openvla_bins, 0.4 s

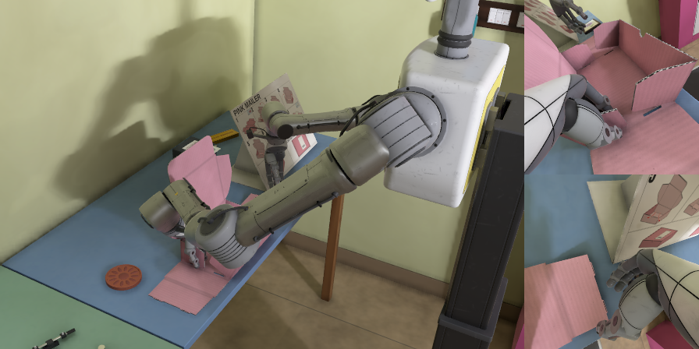R 42 33 1877, 14 99 -5, -9 6 99, 57, tips 13 14 134, 25 87 136, 7 88 135, -11 88 131. L -177 242 1616, 8 92 39, -48 38 -79, 0, tips 17 -42 134, 26 -56 135, 7 -55 133, -12 -55 130. Base. Camera 1051, 3 -86 -51

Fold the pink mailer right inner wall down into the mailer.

127 137 133 129 127 126 141 128 128 128 128 128 128 128 128 128 128 128 128 128 128 128 128 128 128 0 128 128 128 128 128 128 128 128 128 128 128 128 128 128 128
